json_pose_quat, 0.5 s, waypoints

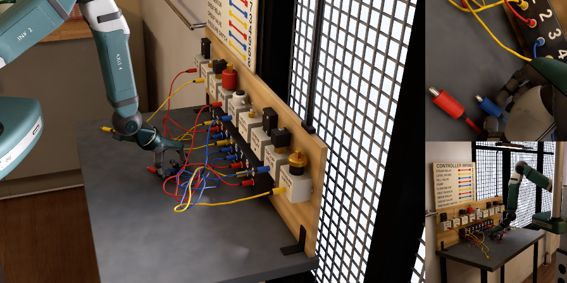R 442 282 2, 18 -11 -98, 63 77 3, 10, tips 18 29 106, 18 65 107, 6 44 74. Base. Camera 722 -908 808, -12 86 -50, 99 14 0
{"arm": {"position": [0.442, 0.282, 0.002], "rotation": [0.104, 0.335, 0.936, -0.021], "gripper": 0.010, "thumb": [0.018, 0.029, 0.106], "index": [0.018, 0.065, 0.107], "middle": [0.006, 0.044, 0.074]}, "base": [0.000, 0.000, 0.000]}

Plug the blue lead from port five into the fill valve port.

{"arm": {"position": [0.442, 0.282, -0.001], "rotation": [0.104, 0.335, 0.936, -0.020], "gripper": 0.008, "thumb": [0.018, 0.031, 0.105], "index": [0.018, 0.063, 0.106]}}
